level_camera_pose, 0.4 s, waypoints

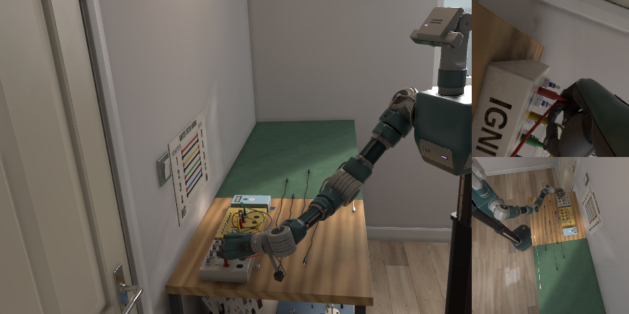R -93 780 1292, -38 36 85, -92 -3 -40, 0, tips 14 38 106, 19 53 109, 6 45 63, -10 43 56, -22 42 51. Base. Camera 851, -3 34 94, 100 8 0
R477695573462536585408497460000t500500500i500500500m500500500r500500500l500500500 B500500500

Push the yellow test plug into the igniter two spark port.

R478699574462536585408498460000t506517490i504482487
